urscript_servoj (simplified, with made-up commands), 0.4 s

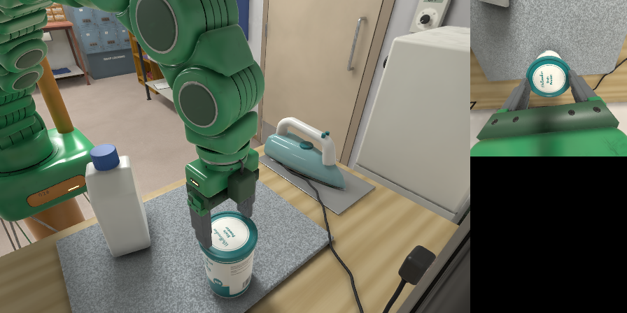R joints -28 16 9 12 -12 28 16, 756 198 148, 0 0 -100, 0 100 0, 76. Camera 977 9 467, -60 57 -56, 69 72 0
servoj([-0.4942, 0.2777, 0.1562, 0.2031, -0.2090, 0.4917, 0.2843])
rq_move(48)

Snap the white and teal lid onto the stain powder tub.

servoj([-0.4925, 0.2857, 0.1585, 0.2019, -0.2054, 0.4849, 0.2774])
rq_move(61)
